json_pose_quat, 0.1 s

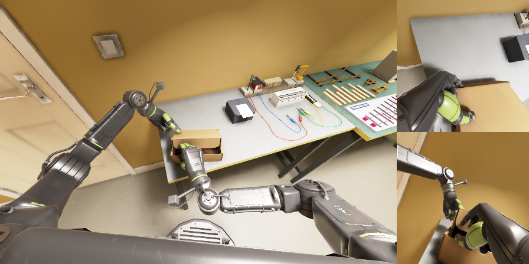R 392 105 97, 60 52 -61, 68 6 73, 12, tips 15 27 124, 15 64 125, 7 44 74, -10 40 66, -21 39 60. L 506 129 89, -38 -75 -55, -70 -16 70, 46, tips 17 -4 124, 15 -87 125, 6 -43 74, -10 -40 66, -21 -39 60. Base. Head 5 52. Camera 97 7 618, 61 5 -79, 8 -100 0
{"right": {"position": [0.392, 0.105, 0.097], "rotation": [0.100, 0.532, 0.722, 0.430], "gripper": 0.012, "thumb": [0.015, 0.027, 0.124], "index": [0.015, 0.064, 0.125], "middle": [0.007, 0.044, 0.074], "ring": [-0.010, 0.040, 0.066], "little": [-0.021, 0.039, 0.060]}, "left": {"position": [0.506, 0.129, 0.089], "rotation": [0.476, 0.761, -0.440, 0.027], "gripper": 0.046, "thumb": [0.017, -0.004, 0.124], "index": [0.015, -0.087, 0.125], "middle": [0.006, -0.043, 0.074], "ring": [-0.010, -0.040, 0.066], "little": [-0.021, -0.039, 0.060]}, "base": [0.000, 0.000, 0.000], "head": [0.082, 0.911]}

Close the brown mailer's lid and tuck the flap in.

{"right": {"position": [0.392, 0.106, 0.095], "rotation": [0.089, 0.539, 0.724, 0.422], "gripper": 0.013, "thumb": [0.015, 0.026, 0.124], "index": [0.014, 0.067, 0.126], "little": [-0.021, 0.039, 0.059]}, "left": {"position": [0.504, 0.129, 0.087], "rotation": [0.471, 0.759, -0.448, 0.029], "gripper": 0.045, "thumb": [0.013, -0.004, 0.124], "index": [0.015, -0.086, 0.125], "middle": [0.006, -0.044, 0.074], "little": [-0.021, -0.039, 0.059]}}
